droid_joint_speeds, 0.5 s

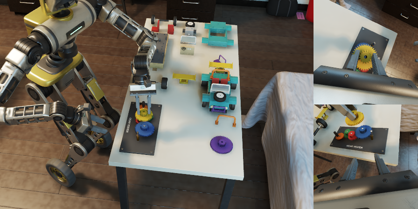R joints -6 65 -4 127 -102 48 -18, 408 -224 861, 51 57 -64, 74 -67 0, 47. L joints 62 10 -61 88 -127 77 12, 517 -77 883, 34 -44 -83, -80 -60 0, 34. Torso joints 345. Base. Camera 1137 -971 2031, -37 60 -71, 84 54 1

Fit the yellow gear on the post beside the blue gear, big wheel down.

[0.00, 0.00, 0.00, 0.00, 0.00, 0.00, 0.00, 0.57, 0.05, -0.38, -0.11, -0.56, -0.01, -0.23, -0.24, 0.80, 0.000, 0.000, 0.000, 0.000]
